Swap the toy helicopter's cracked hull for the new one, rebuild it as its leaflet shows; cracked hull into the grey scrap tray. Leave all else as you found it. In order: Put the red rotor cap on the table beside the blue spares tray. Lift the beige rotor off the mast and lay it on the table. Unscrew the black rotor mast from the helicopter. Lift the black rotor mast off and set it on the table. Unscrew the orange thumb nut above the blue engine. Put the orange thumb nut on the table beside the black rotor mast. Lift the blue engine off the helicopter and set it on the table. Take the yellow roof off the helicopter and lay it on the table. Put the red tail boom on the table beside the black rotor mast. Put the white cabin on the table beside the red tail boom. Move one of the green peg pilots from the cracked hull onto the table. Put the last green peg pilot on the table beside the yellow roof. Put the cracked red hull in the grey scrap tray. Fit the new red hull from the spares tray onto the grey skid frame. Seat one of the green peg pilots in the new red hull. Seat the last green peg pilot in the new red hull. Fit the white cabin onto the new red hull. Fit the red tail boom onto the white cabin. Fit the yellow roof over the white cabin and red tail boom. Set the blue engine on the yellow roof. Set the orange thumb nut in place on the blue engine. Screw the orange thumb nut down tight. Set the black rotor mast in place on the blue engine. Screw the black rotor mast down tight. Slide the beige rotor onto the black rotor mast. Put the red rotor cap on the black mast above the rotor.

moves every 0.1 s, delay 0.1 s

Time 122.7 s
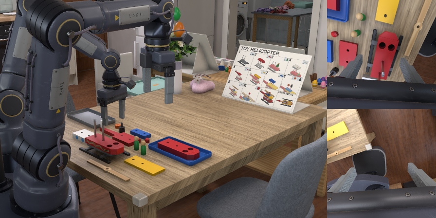C519 R498589530500600500550500413110e447531471 L454641624501600501437501422079e389538617

hold
hold
hold
L499509499
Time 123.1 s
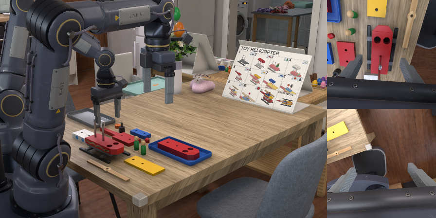C519 R498589530500600500550500413110e447531471 L451640624500600501430501429079e386537616

L499519500
L499530500
L500537500
L499541500
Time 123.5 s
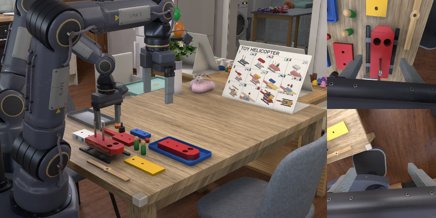C519 R498589530500600500550500413110e447531471 L451650624500600500430500429079e393540620

L499538499
L499530499
L500520500500500500474
L499511500
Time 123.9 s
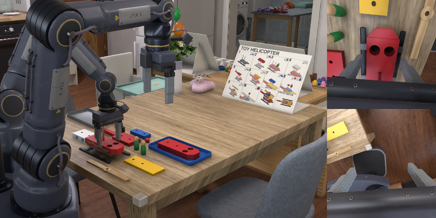C519 R498589530500600500550500413110e446531471 L451665624500600500430500429079e402546624

hold
L499500499
hold
hold
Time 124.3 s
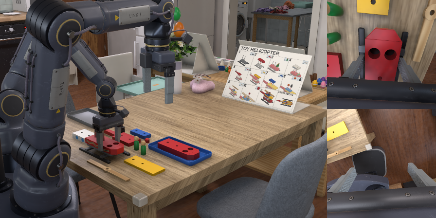C519 R498589530500600500550500413110e446531471 L451667624500600500430500429063e403546624

hold
hold
L499490500
L499480500
L500471500
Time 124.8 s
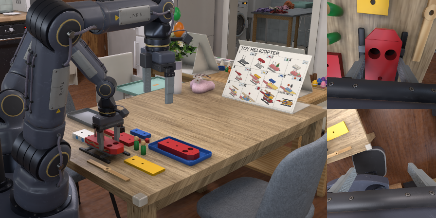C519 R498589530500600500550500413110e447531471 L451664624500600500430500429063e400544623

L500468499
L500467499
L499468500
L499468500
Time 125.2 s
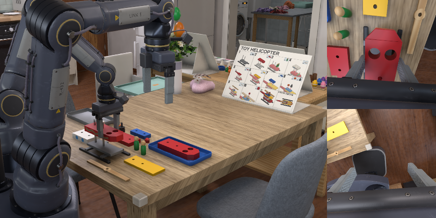C519 R498589530500600500550500413110e446531471 L451653624500600500430500429063e394540620

L499468501
L497471508
L493477518
L488490533
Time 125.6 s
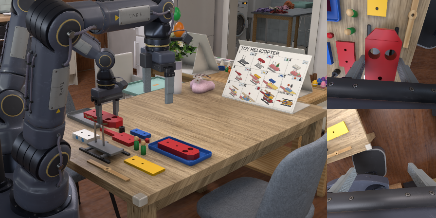C519 R498589530500600500550500413110e447531471 L450638626500600500430500429063e384537616

L484501545
L483508550
L483511551
L482511551
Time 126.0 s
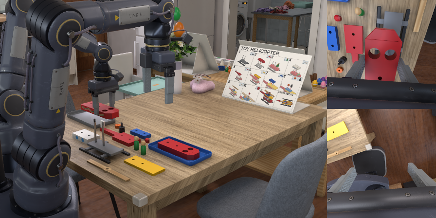C519 R498589530500600500550500413110e447531471 L444639646500600500430500429063e383539620

L482511551
L482511551
L483511550500499500500
L483511549
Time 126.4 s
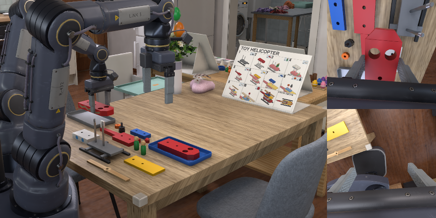C519 R498589530500600500550500413110e446531471 L436645668500600500430500429063e385545629

L483511549
L483511549
L482511551
L483512549
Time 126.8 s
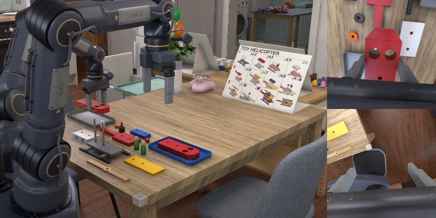C519 R498589530500600500550500413110e446531471 L429650690500600499430499428063e386554639

L484514547
L485520544
L487527539
L491529525
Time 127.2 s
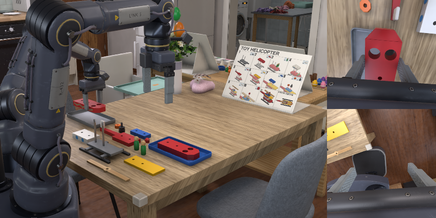C519 R498589531500600500550500413110e446531471 L422658710500600499430499428063e388569650

L496525512
L499514503
hold
hold
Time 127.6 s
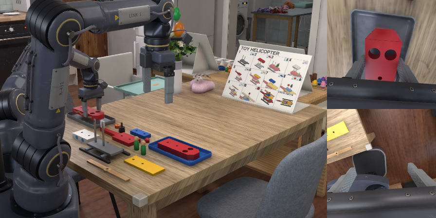C519 R498589531500600500550500413110e446531471 L420668716500600500430500428063e389575653

L500498499
hold
L501502501500503500500
L501506502501505500500
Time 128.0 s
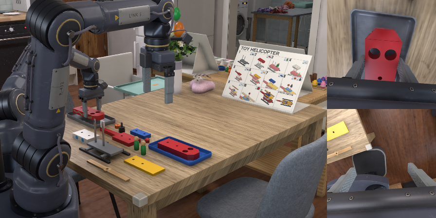C519 R498589531500600500550500413110e446531471 L421668716500600500429500429063e389576653

L500510501501504500500
L500511500500502500515
L500508499500500500500
L500503499
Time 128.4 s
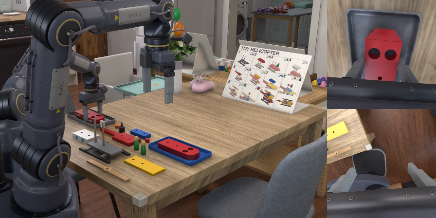C519 R498589531500600500550500413110e446531471 L421673717500600500427500432063e389578654

hold
hold
hold
hold
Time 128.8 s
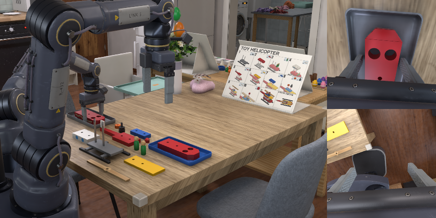C519 R498589531500600500550500413110e446531471 L421673717500600500427500432078e390579654

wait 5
L499498498
hold
hold
L500499499
L500497499
L500489499
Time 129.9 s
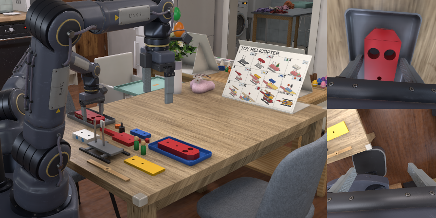C519 R498589531500600500550500413110e446531471 L421673717500600500427500432078e389578654

L501479498
L507468492
L515464485500500500494
L526470475
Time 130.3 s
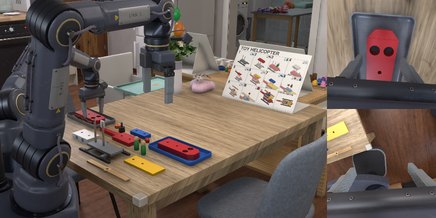C519 R498589531500600500550500413110e446531471 L423663715500600500427500432078e390571650

L535480467
L539489463
L540495462
L540497462500499500500
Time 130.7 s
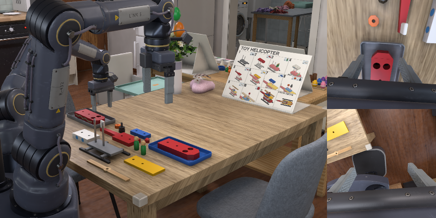C519 R498589530500600500550500413110e446531471 L436656703500600500427500432072e394564645

L540497462
L541497462
L540497462
L539498462
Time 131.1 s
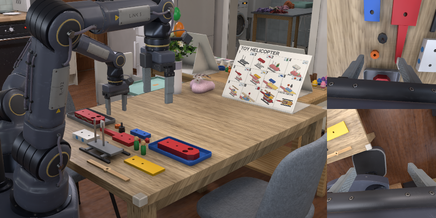C519 R498589530500600500550500413110e446531471 L456655685499600500427500431072e404560639

L539497463500499499500
L540497462
L540497462
L539498463
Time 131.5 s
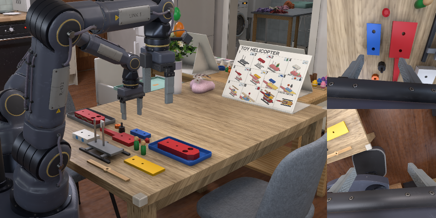C519 R498589530500600500550500413110e446531471 L471654670500600500428500430072e411559635

L540497463
L540497462
L540497462500499500500
L540497463
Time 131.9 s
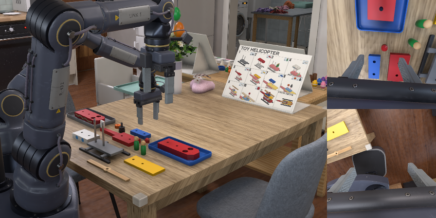C519 R498589530500600500550500413110e446531471 L491653652500600500428500430072e425563627

L540498462
L539499463
L539501463
L537508466
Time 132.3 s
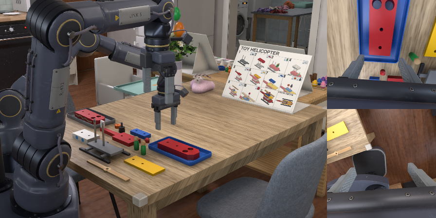C519 R498589530500600500550500413110e446531471 L509653636500600500429500430072e438569618

L534516468
L522523478
L510523489
L503515497
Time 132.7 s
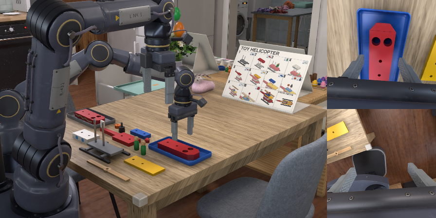C519 R498589530500600500550500413110e446531471 L520659625499600500429500430072e446578613

hold
hold
hold
hold
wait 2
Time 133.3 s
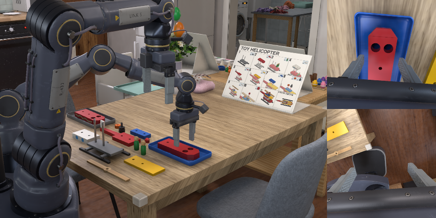C519 R498589530500600500550500413110e446531471 L521663625500600500429500430072e448580612

L499500501
hold
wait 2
L498509500500499500500
L498518500
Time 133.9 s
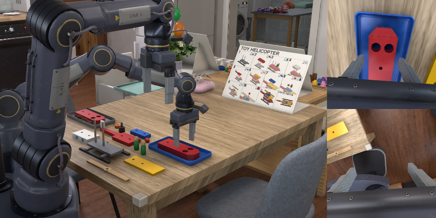C519 R498589530500600500550500413110e446531471 L522664625500600500429500430072e448581612

L498521500
L499516500
L498511500
L499505500
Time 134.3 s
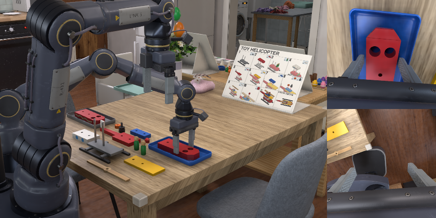C519 R498589530500600500550500413110e446531471 L521672625500600500429500429072e449585613

hold
hold
L499499500500499500480
hold
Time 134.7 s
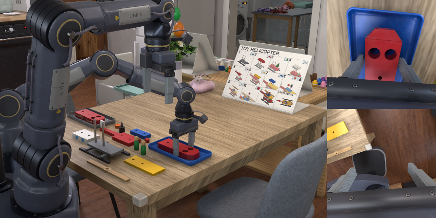C519 R498589530500600500550500413110e446531471 L521673625500600500429500429072e449585613

L499500499
hold
hold
L499500500
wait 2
L499491500
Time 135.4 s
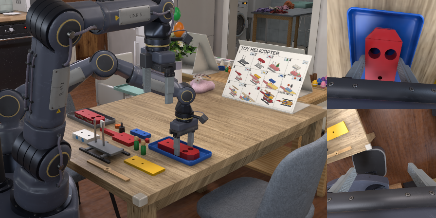C519 R498589530500600500550500413110e446531471 L521673625500600500430500429063e449585613

L498481500
L491466501
L481458502
L469459504
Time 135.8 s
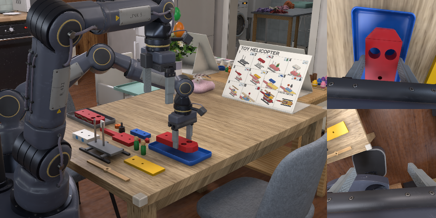C519 R498589530500600500550500413110e446531471 L517660626500600501430500429063e444575614

L459467505e465460513
L452472507e460461514
L450477507e460464510
L449479507e459467507
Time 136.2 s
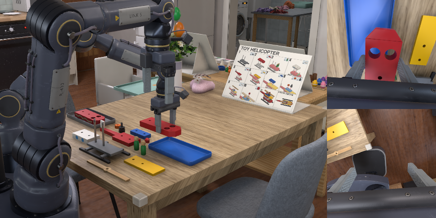C519 R498589530500600500550500413110e446531471 L498648628500600500430501429063e427557619

L450481507e459471504
L450481507
L449480507
L450481507
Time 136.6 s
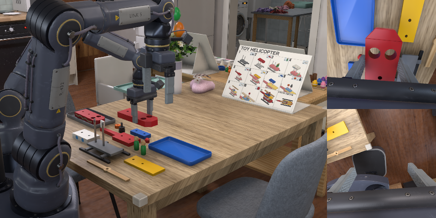C519 R498589530500600500550500413110e446531471 L477640631500600500430501429063e408545619

L454484507
L465493505
L475501503
L487503501
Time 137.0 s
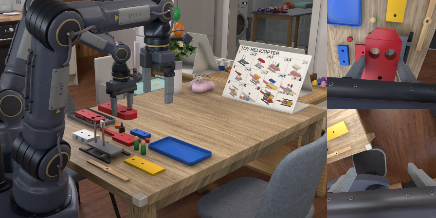C519 R498589530500600500550500413110e446531471 L462637633500600500430500429063e396540618

L496500501500500500500
hold
hold
L491500490
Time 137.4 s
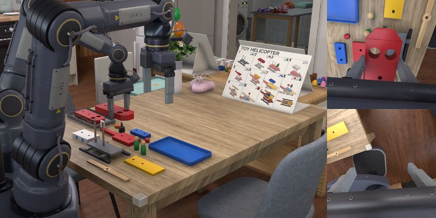C519 R498589530500600500550500413110e447531471 L460638634500600500430500429063e394539618

L482501482
L479502480
L480504481
L486506487
